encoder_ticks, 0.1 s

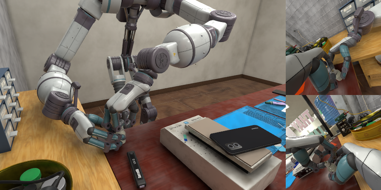R joints 10 34 7 98 95 -36 9, 624 -355 25, 31 86 -41, 94 -34 0, 26, tips 20 33 153, 35 78 154, 9 80 154. L joints 93 2 -99 79 63 -39 14, 633 -348 49, 2 -4 -100, -31 95 -4, 3, tips 24 -38 133, 29 -70 136, 9 -54 82. Torso joints 483. Camera 1063 -510 365, -81 45 -38, 48 88 2
2159,2435,2129,3161,3125,1641,2147,26,20,33,153,35,78,154,9,80,154,3109,2072,921,2950,2763,1608,2206,3,24,-38,133,29,-70,136,9,-54,82,483

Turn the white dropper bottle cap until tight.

2160,2435,2129,3158,3125,1640,2146,11,22,51,148,33,71,152,8,72,151,3111,2062,932,2892,2993,1616,1881,0,26,-52,127,30,-55,127,9,-54,79,482
